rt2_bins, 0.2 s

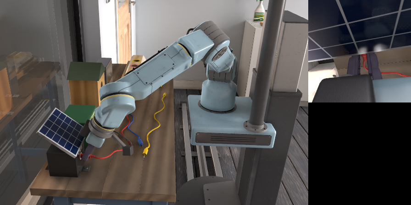R 499 541 54, 47 0 -88, 0 -100 0, 11. Base. Camera 286 1250 553, 4 -90 -43, -100 -5 2

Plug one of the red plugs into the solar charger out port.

0 128 128 127 128 128 130 162 128 128 128
